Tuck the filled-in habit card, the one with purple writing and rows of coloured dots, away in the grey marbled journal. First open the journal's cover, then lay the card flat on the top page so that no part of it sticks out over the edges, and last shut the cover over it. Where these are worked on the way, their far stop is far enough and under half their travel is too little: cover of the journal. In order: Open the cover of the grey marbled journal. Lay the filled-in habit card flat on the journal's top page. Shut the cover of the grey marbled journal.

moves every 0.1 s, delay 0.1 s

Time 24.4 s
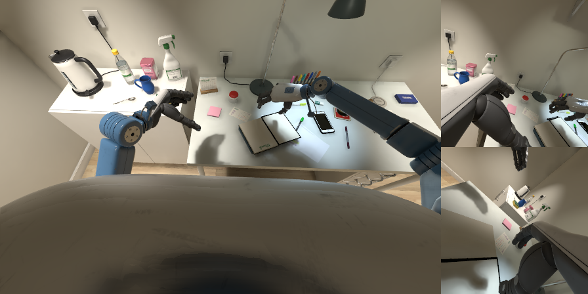C561 R567678412489596524407482532099t521507677i533627678m509627678r486557594l469556585e651602296 L473627363575562525527506404136t521515675i530352677m506351678r482350673l460353646e399662237

R448503520489511495500t500503500m500499500
R450503521489510495500t500501500
R452507519490509496500m500499500
R457512518492508497500t500499500
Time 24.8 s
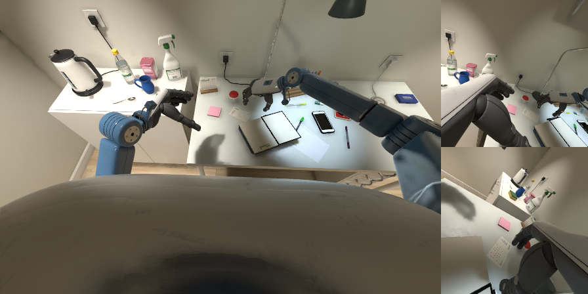C561 R548680420497600508412494546095t521509677i533625678m509626678r486557594l469556585e636601314 L473627363575562525527506404136t521515675i530352677m506351678r482350673l460353646e400662237

R464518514495506497500
R471523511497504498500
R480523507499502499500
R487522504e479509508
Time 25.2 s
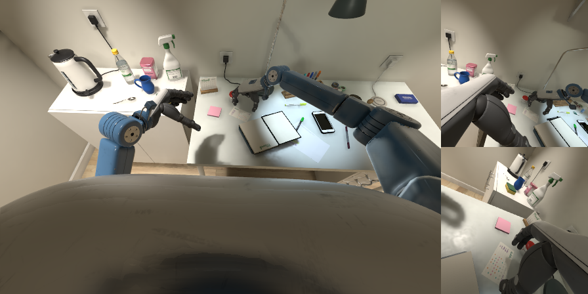C561 R536689424500600501415500552095t521509677i533625678m509625678r486557594l469556585e622604322 L473627363575562525527506404136t521515675i530352677m506351678r482350673l460353646e400662236

R494514501
hold
hold
hold
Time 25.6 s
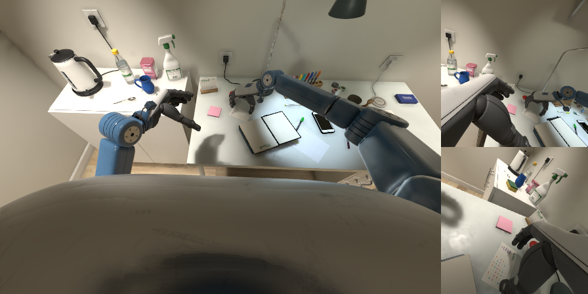C561 R534693425500600502415500552095t521509677i533625678m509625678r486557594l469556585e620605323 L473627363575561525527506404136t521515675i530352677m506351678r482350673l460353646e400662236

hold
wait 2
R501499498
R502499498
hold
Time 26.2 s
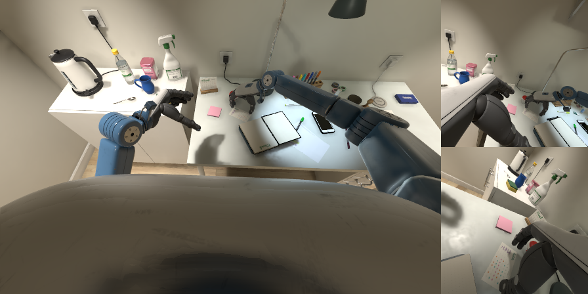C561 R535693425500600502415499552095t521509677i533625678m509625678r486557594l469556585e620605322 L473627363575561525527506404136t521515675i530352677m506351678r482350673l460353646e400662236

R500499499
hold
hold
R498506497
R496514496500501500500
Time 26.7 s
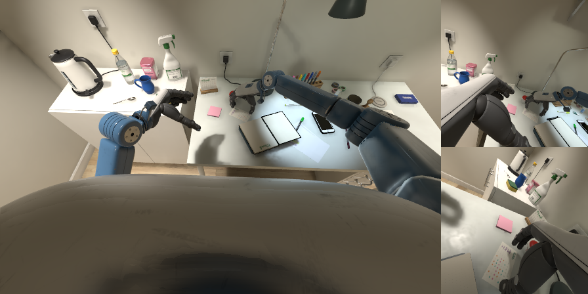C561 R535693425500600502415499552095t521509677i533625678m509625678r486557594l469556585e620606322 L473627363575561525527506404136t521515675i530352677m506351678r482350673l460353646e400662236

R496518495
R498515498
R499512499
R499511498
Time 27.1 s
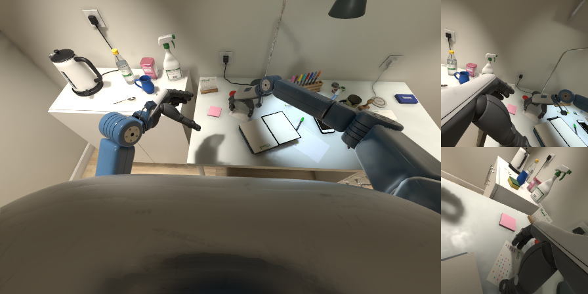C561 R534700424500600501415500553095t521509677i533625678m509625678r486557594l469556585e617609322 L473627363575561525527506404136t521515675i530352677m506351678r482350673l460353646e400662236

R499506498
R500501499
hold
hold
